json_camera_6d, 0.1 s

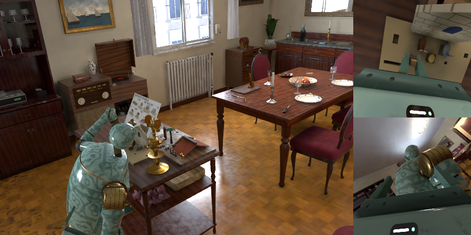R -396 426 1305, 30 -79 53, 89 43 14, 110. L -397 129 2220, 35 76 55, 61 26 -75, 15. Base. Camera 1814, -7 -92 -38
{"right": {"position": [-0.396, 0.426, 1.305], "rotation": [0.339, -0.432, -0.836, 0.892, 0.430, 0.140], "gripper": 0.110}, "left": {"position": [-0.397, 0.129, 2.220], "rotation": [0.711, -0.600, 0.366, 0.607, 0.262, -0.750], "gripper": 0.015}, "base": [0.000, 0.000, 0.000]}

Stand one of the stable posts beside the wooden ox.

{"right": {"position": [-0.396, 0.426, 1.305], "rotation": [0.339, -0.431, -0.836, 0.892, 0.430, 0.140], "gripper": 0.110}, "left": {"position": [-0.397, 0.131, 2.221], "rotation": [0.711, -0.600, 0.366, 0.607, 0.262, -0.750], "gripper": 0.000}, "base": [0.000, 0.000, 0.000]}
